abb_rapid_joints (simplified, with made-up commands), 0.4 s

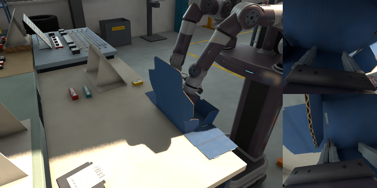R joints -10 41 23 95 -35 5 45, 517 -120 832, 30 0 -95, 0 100 0, 7. L joints -23 37 38 77 -54 10 73, 537 23 835, 41 -2 -91, 4 100 0, 83. Torso joints 702. Base. Camera 1014 622 1404, -37 -77 -52, -89 45 -3
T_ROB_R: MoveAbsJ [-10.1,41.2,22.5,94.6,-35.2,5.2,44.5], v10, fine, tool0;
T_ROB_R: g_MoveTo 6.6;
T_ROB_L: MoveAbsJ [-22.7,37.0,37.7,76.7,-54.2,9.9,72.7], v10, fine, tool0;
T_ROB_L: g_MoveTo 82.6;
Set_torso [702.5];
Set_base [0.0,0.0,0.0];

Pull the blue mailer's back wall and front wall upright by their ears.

T_ROB_R: MoveAbsJ [-9.8,50.0,10.0,98.1,-23.7,6.1,29.8], v150, fine, tool0;
T_ROB_R: g_MoveTo 0.0;
T_ROB_L: MoveAbsJ [-19.5,13.2,53.0,82.6,-62.2,9.7,79.0], v300, fine, tool0;
T_ROB_L: g_MoveTo 75.0;
Set_base [0.1,0.0,0.0];
